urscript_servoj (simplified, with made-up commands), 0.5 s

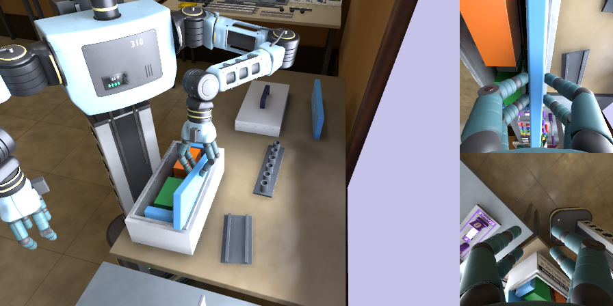R joints 81 88 -78 127 91 -93 -137, 363 -339 189, 0 0 -100, -100 6 0, 41, tips 19 -29 131, 19 29 131, -19 29 131, -19 -29 131. L joints 82 41 -88 129 -108 77 128, 380 38 158, 20 -24 -95, 78 63 0, 18, tips 18 17 131, 19 -17 131, -19 -17 131, -19 17 131. Torso joints 708. Base. Camera 901 -250 735, -60 45 -66, 60 80 0
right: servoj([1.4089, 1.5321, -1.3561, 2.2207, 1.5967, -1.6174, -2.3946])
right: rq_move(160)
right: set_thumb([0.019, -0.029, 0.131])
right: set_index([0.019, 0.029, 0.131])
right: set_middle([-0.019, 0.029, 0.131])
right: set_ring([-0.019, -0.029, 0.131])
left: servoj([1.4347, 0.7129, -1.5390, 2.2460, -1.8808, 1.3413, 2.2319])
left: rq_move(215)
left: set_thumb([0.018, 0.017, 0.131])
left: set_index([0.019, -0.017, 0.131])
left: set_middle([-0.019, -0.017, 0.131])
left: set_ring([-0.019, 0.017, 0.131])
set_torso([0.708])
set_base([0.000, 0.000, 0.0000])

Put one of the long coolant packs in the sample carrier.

left: servoj([1.4372, 0.7121, -1.5352, 2.2414, -1.8758, 1.3427, 2.2278])
left: rq_move(254)
left: set_thumb([0.019, -0.011, 0.115])
left: set_index([0.019, 0.025, 0.102])
left: set_middle([-0.019, 0.023, 0.103])
left: set_ring([-0.019, -0.023, 0.103])
set_base([0.000, 0.000, 0.0001])
